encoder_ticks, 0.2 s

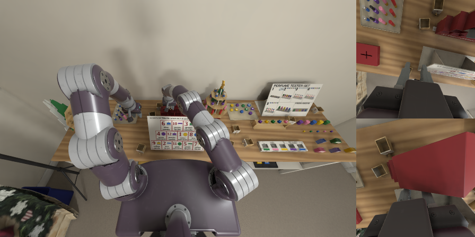R joints -27 71 6 50 -7 45 31, 590 61 202, 17 -1 -99, 0 -100 1, 30. L joints 13 21 25 104 8 21 -20, 456 268 297, 17 -1 -98, 0 -100 1, 30. Torso joints 876. Base. Head 0 57. Camera 13 2 939, 54 0 -84, 0 -100 0
1740,2853,2111,2619,1970,2563,2403,30,2192,2290,2328,3226,2134,2286,1826,30,876,0,0,2048,2047,2696

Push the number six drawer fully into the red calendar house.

1736,2811,2138,2668,1966,2521,2414,30,2202,2256,2339,3262,2144,2274,1806,30,876,0,0,2048,2047,2696
